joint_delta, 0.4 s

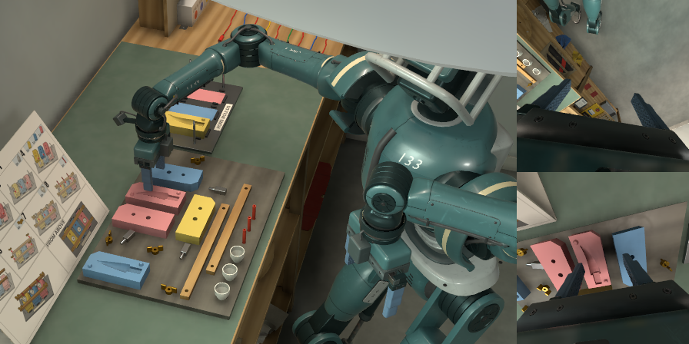R joints 78 67 -83 90 -95 87 63, 470 -407 76, 0 -1 -100, -64 -77 1, 70. L joints -10 129 39 117 -45 92 -135, 323 263 345, 0 0 -100, 0 100 0, 110. Torso joints 404. Base. Camera 879 947 1336, -34 -67 -66, -91 42 4

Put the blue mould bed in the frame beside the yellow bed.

R514325508396485524573500 L500499499501499498500500 T501 B500500500
